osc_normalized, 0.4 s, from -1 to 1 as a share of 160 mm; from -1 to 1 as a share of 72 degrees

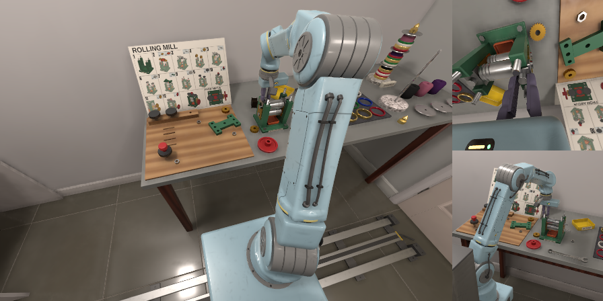R 565 -133 149, 1 0 -100, 0 100 0, 15. Base. Camera 14 166 557, 61 -16 -78, -25 -97 0

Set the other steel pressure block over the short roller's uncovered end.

[-0.001, 0.000, -0.066, 0.000, 0.000, 0.000, 1.00, 0.000, 0.000, 0.000]
